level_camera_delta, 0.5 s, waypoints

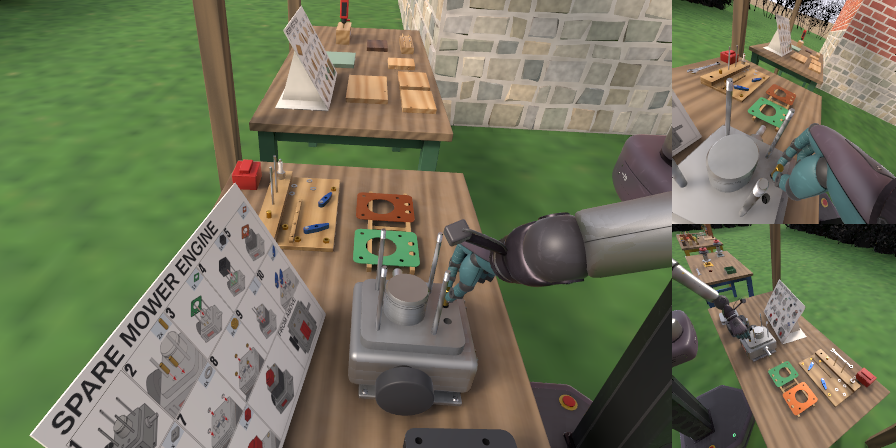R 194 491 507, -26 96 7, 8 -5 100, 1, tips 15 35 124, 16 58 125, 7 44 65, -10 42 58, -22 41 52. Base. Camera 628, 1 59 81, 100 -3 0

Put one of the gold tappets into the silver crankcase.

R500509500500500500499t500506498i501494498m500500500r500500500l501499501 B500500500
